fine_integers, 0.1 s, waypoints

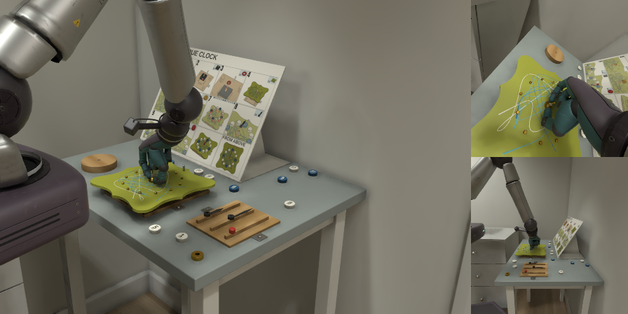R 468 114 30, -2 -1 -100, 30 95 -2, 6, tips 18 31 107, 18 61 108, 6 44 64, -10 43 57, -22 41 52. Base. Camera -263 -646 507, 75 55 -37, 59 -81 2
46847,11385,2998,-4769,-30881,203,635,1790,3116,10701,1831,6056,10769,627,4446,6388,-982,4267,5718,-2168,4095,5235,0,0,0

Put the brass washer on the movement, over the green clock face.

46828,11336,2899,-4764,-30885,253,1381,1790,2659,10756,1818,6561,10769,629,4454,6390,-990,4289,5703,-2136,4096,5233,22,47,-5
